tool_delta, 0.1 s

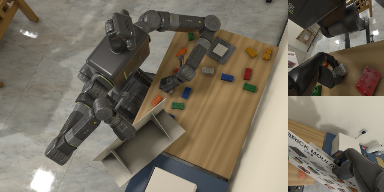R -281 1460 373, -6 99 16, 68 15 -72, 0, tips 14 38 124, 22 50 124, 6 49 124, -10 43 56, -22 41 51. L -130 1784 689, 0 100 0, 100 0 9, 30, tips 14 -23 124, 24 -67 125, 7 -68 125, -10 -43 56, -22 -42 51. Base. Camera 1801, -14 93 34, 99 15 0

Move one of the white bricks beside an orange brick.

R500500499500500500500t500529486i497485493m499483488r500500500l501500501 L500501488500500500503t500501500i500498500m500498500r500500500l500500500 B500500500
